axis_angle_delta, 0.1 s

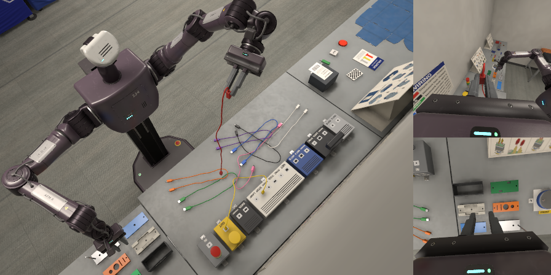R 516 -411 212, 24 0 -97, 0 -100 0, 30. L 567 190 751, 24 -88 -41, -96 -27 0, 12. Base. Camera 947 -147 1438, -40 24 -88, 66 74 -10

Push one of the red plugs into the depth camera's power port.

right position: 0.0 0.0 0.0; rotation: -1.00 0.00 -0.04 0.1
left position: 0.0 0.0 0.0; gripper: 0.0
base: 0.0 0.0 0.0
